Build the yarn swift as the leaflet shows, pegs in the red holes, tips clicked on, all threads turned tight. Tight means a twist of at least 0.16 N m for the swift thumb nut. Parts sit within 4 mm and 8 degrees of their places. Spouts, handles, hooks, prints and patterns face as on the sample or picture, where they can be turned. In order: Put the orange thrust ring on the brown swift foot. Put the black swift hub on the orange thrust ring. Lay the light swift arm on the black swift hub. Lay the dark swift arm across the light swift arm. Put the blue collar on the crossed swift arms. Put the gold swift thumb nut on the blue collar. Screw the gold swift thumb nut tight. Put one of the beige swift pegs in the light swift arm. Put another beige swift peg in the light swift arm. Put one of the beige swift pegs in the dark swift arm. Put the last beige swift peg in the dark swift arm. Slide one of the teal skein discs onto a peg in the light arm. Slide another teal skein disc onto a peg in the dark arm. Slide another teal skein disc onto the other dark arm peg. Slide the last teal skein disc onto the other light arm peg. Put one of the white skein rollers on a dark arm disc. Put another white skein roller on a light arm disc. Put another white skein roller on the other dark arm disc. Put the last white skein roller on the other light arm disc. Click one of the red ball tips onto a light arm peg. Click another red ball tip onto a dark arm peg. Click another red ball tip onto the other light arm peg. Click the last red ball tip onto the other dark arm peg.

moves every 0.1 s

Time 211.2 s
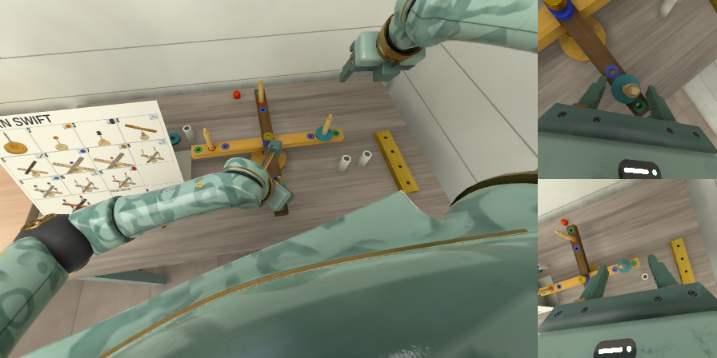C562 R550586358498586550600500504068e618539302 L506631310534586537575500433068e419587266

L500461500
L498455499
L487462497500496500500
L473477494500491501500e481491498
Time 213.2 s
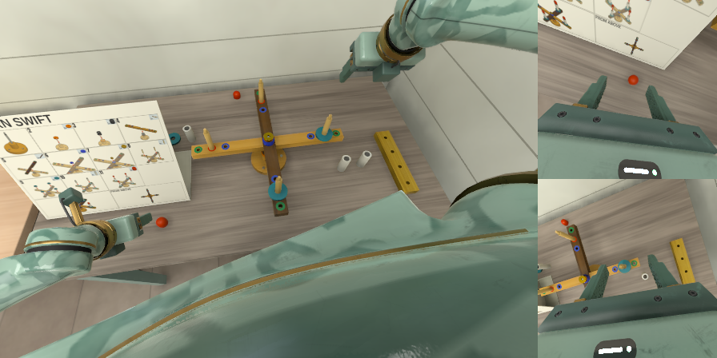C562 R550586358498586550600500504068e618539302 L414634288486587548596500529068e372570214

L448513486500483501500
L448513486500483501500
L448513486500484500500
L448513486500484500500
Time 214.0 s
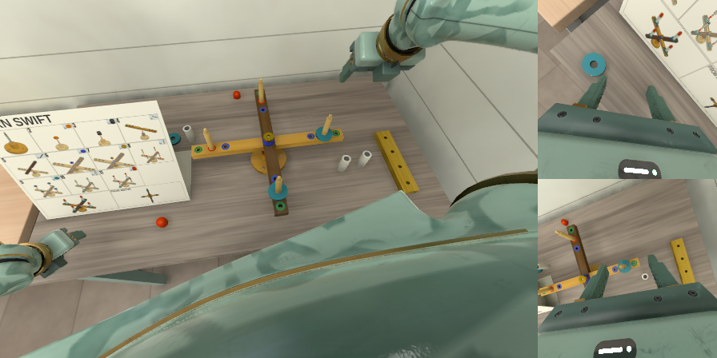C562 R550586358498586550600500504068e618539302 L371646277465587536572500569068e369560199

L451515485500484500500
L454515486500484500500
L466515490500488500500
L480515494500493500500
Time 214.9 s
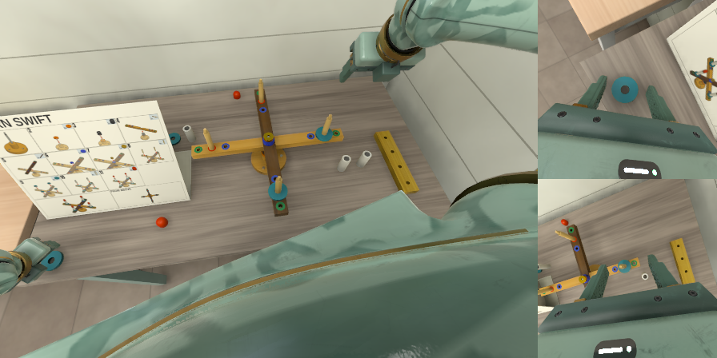C562 R550586358498586550600500504068e618539302 L350655271457586527553500585068e369562200

hold
L501506499
L501513499
L501515499499499499500
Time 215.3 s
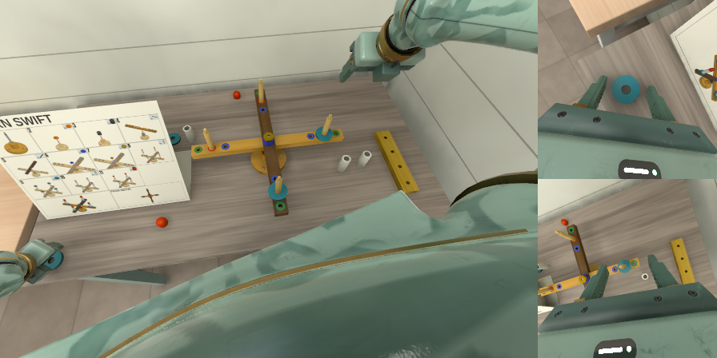C562 R550586358498586550600500504068e618539302 L350659271457586526553500585068e370564201

L500512500
L500507500500500500500
hold
L501500499
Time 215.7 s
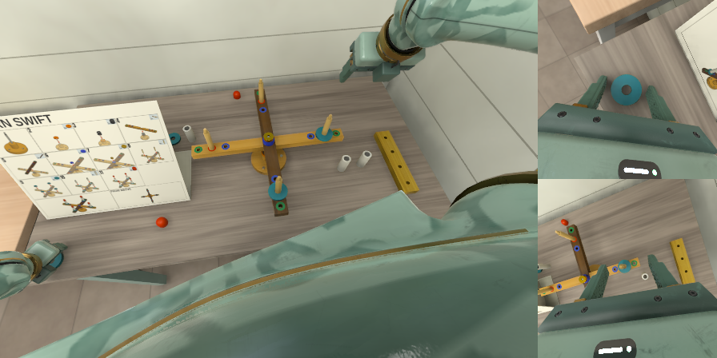C562 R550586358498586550600500504068e618539302 L350661271458587526553500585068e370566202

L501500499500500500460
L500500500500500500460
L500499500500500500460
L500499500500500500490
L500500499500500500490
L500500500500500500490
hold
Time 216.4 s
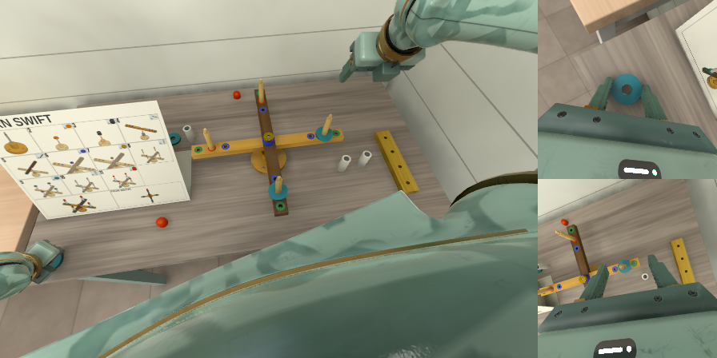C562 R550586358498586550600500504068e618539302 L350661271458587526553500585049e370566202

hold
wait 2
L501488503500501500500
L502476508
L504466516500502500500
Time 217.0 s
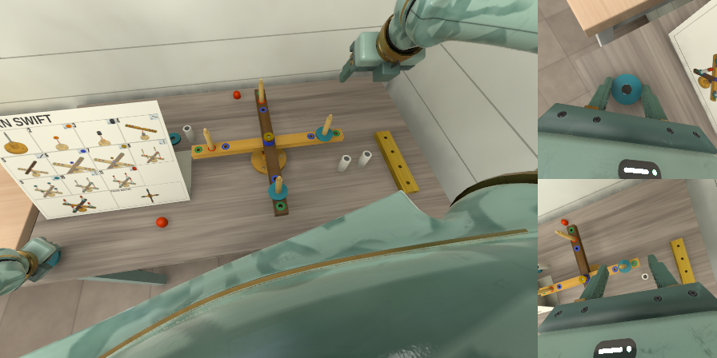C562 R550586358498586550600500504068e618539302 L351657273458587526553500585049e370564201

L506460523500503500500
L507457527500504500500
L507456529500504500500
L507456529500504500500
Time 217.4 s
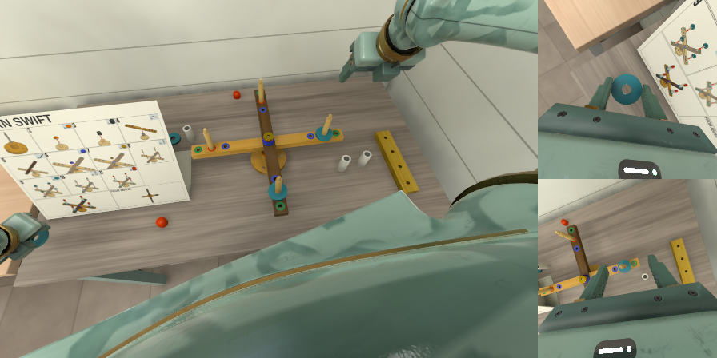C562 R550586358498586550600500504068e618539302 L353639284459587529558500582049e368559203

L508456530500504500500
L508457530500504500500
L508457530500504500500
L507457530500504500500e498493521
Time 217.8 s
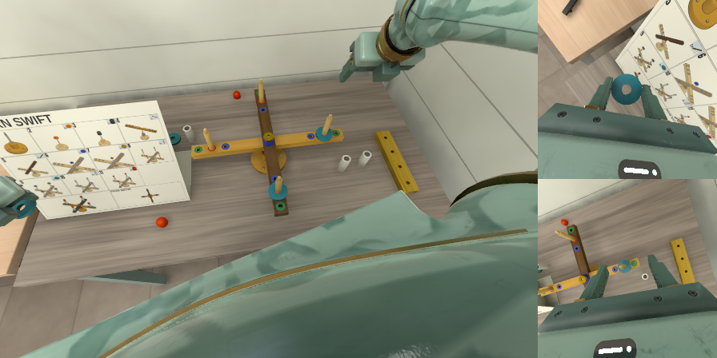C562 R550586358498586550600500504068e618539302 L357620297461587531563500578049e367557209

L507456529500504500500e498491522
L508456530500504500500
L508457530500504500500
L507456530501504500500
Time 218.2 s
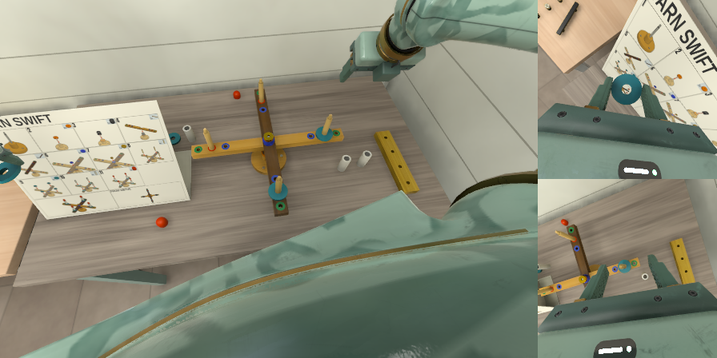C562 R550586358498586550600500504068e618539302 L360601309463587533568501574049e367553220

L507457529501504500500
L508457529500504500500
L508458528500504500500
L507462526500503500500
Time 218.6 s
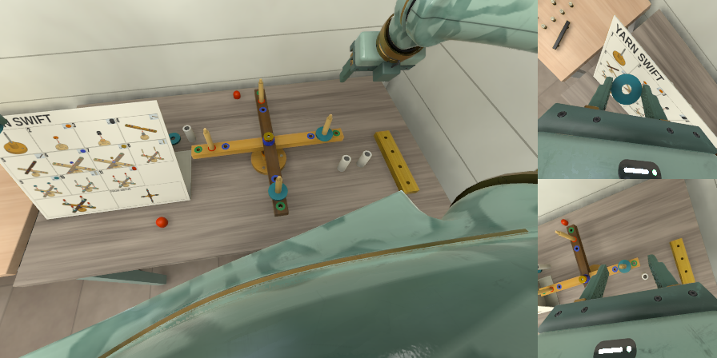C562 R550586358498586550600500504068e618539302 L364582322465587535572500570049e368548232

L505469521501503500500
L503482511
hold
hold
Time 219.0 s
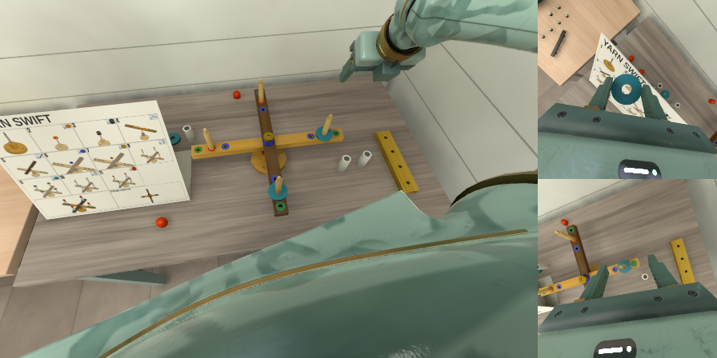C562 R550586358498586550600500504068e618539302 L365574328466587537574500568049e370545238

hold
L500500500
B500502496
B499505489
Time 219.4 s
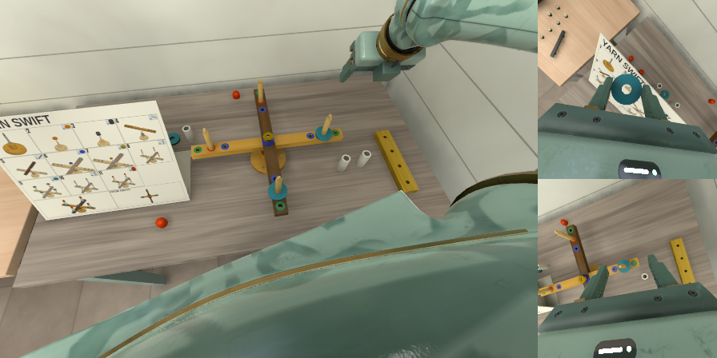C562 R550586357498587550600500504068e618539303 L365574328466587537574500568049e370545238

B498508481
B498511473
B497515465
B497518457
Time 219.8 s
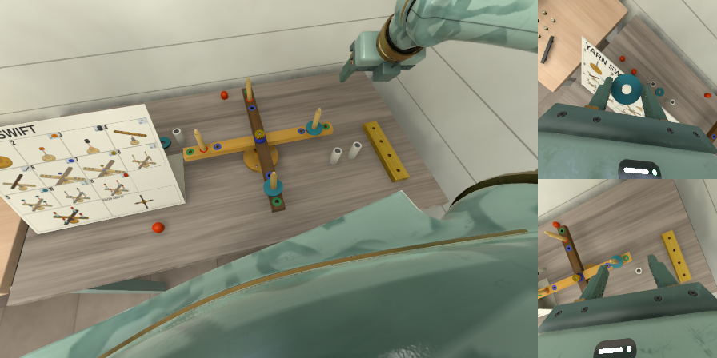C562 R550586357498587550600500504068e618539304 L365574328466587537574500568049e371545237

B497521450
B496524445
B495527438
B496529433
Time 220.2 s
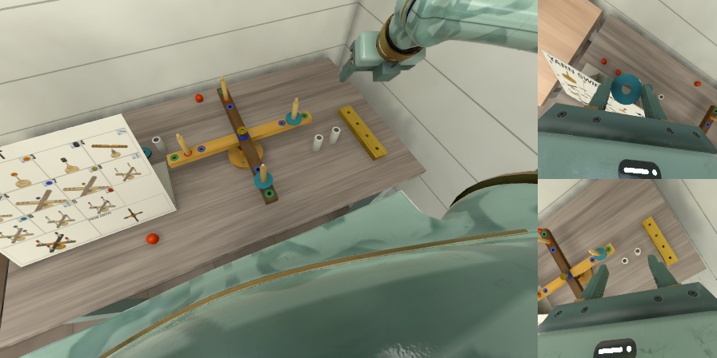C562 R550586358498586550600500504068e618539306 L365574328466587537574500568049e371545236

B496530429
B495532425
B495533422
B496535419
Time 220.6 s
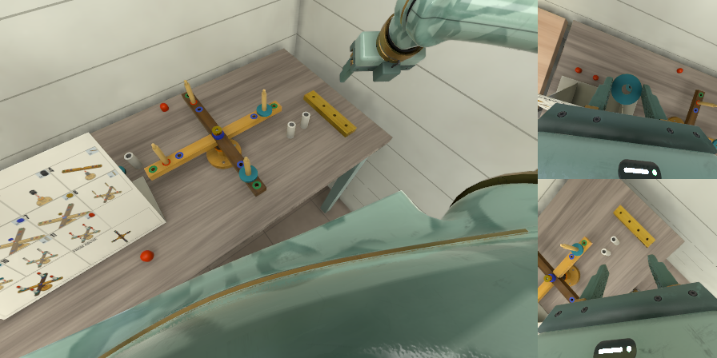C562 R550586358498586550600500504068e617539307 L365574328466587537574500568049e371545236

B496535418
B495536415
B495536416
B495536417
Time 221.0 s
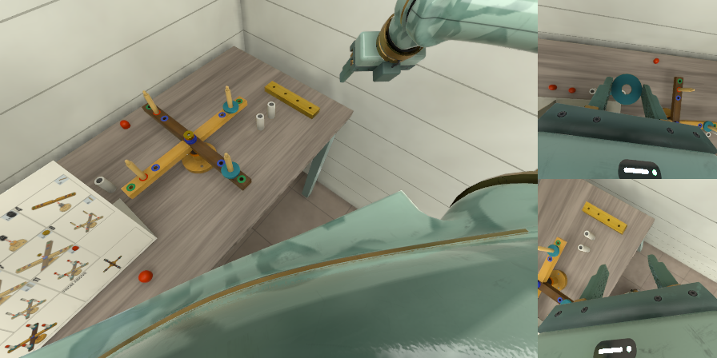C562 R550586358497586550600500504068e617539307 L365574328466587537574500568049e371545236

B495535419
B495534421
B496533423
B496531427
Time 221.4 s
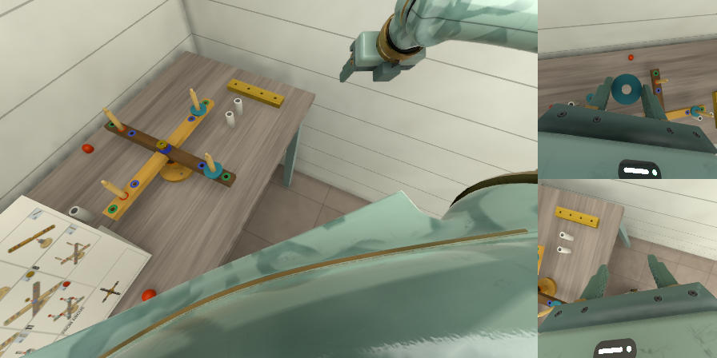C562 R550586358497586550600500504068e618539306 L365574328466587537574500568049e371545236

B496529431
B496527437
B496525442
B496522448
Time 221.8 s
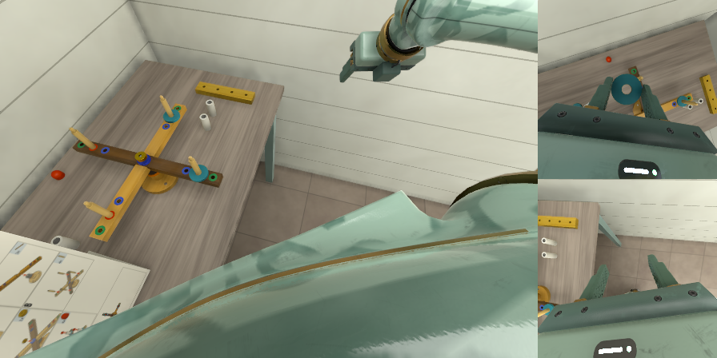C562 R550586358498586550600500504068e618539305 L365574328466587537574500568049e371545237

B497518456
B497516463
B497513470
B498509478
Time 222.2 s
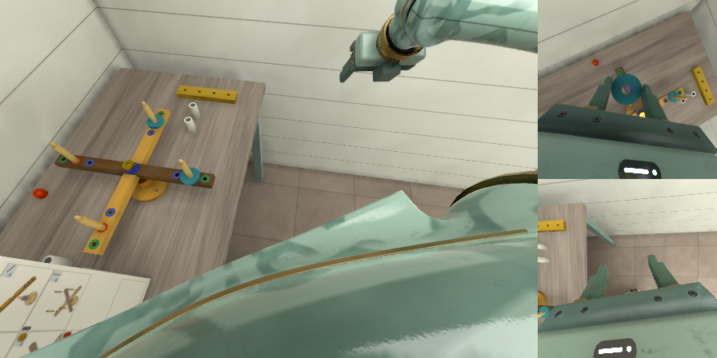C562 R550586358498586550600500504068e618539303 L365574328466587537574500568049e371545238

B499506486
B500503494
hold
hold
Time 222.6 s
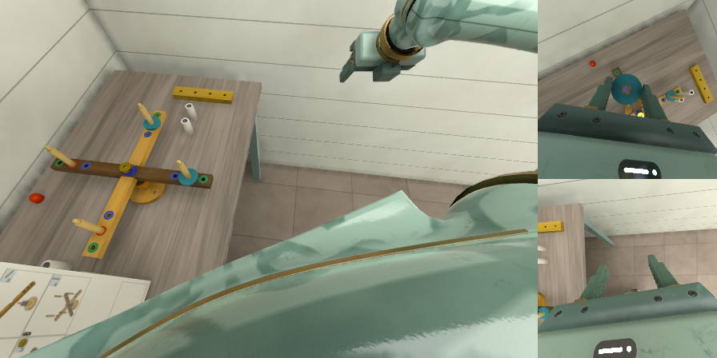C562 R550586358498586550600500504068e619539302 L365574328466587537574500568049e370545238

hold
hold
L500513498
L501528497
L501541495
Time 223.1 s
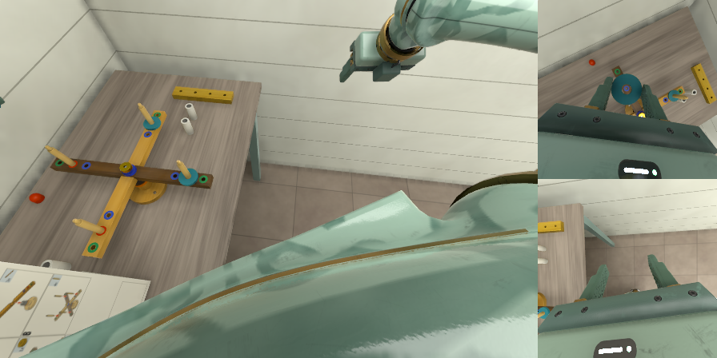C562 R550586358498586550600500504068e618539302 L365580327466587537574500568049e370548237

L501548494
L501552493
L502551494
L502542495
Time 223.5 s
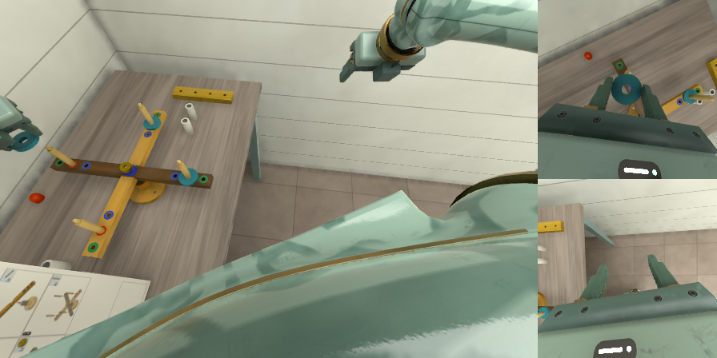C562 R550586358498586550600500504068e618539302 L366601325466587537574500568049e371557233

L502531496
L501517497
hold
hold
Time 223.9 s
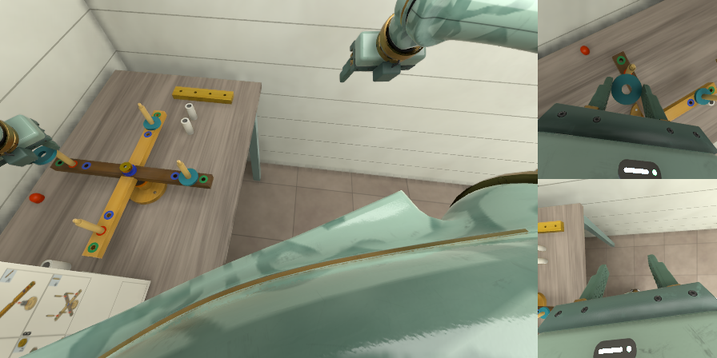C562 R550586358498586550600500504068e618539302 L366610324466587537574500568049e371560232

L500499500
L499499501
L494500508
L489501516
L486502520
